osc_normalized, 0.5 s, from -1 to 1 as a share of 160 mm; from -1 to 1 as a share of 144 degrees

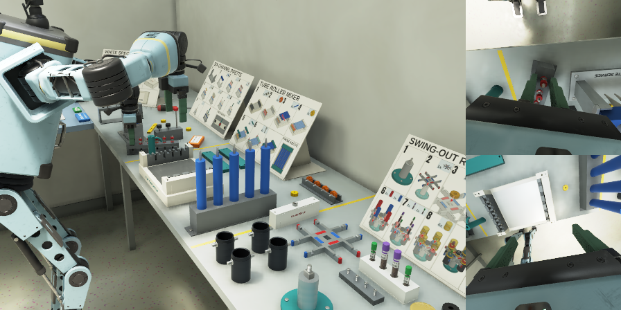R 395 -365 1093, 0 0 -100, 0 -100 0, 110. L 369 99 852, 0 1 -100, 30 96 1, 26. Base. Camera -63 -1651 1508, 42 82 -38, 89 -45 0

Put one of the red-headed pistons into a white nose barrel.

[0.000, 0.000, 0.000, 0.000, 0.000, 0.000, -1.00, 0.000, 0.000, -0.012, 0.000, 0.000, 0.000, 1.00, 0.000, 0.000, 0.000]
